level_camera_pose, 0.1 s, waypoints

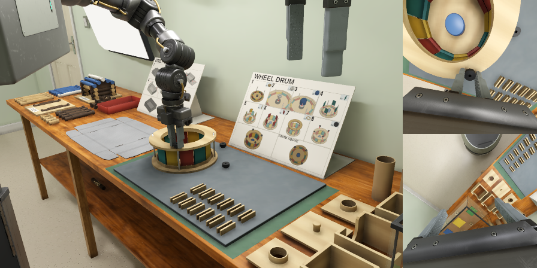R 134 80 464, 0 100 0, -10 0 99, 110. L -107 436 1085, 0 100 0, 77 0 -64, 24. Base. Camera 552, -2 35 94, 100 6 0
R534520366500600500490500599110 L473609521500600500577500436024 B500500500

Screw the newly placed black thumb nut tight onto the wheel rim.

L473610521499600500570500429000 B501500500
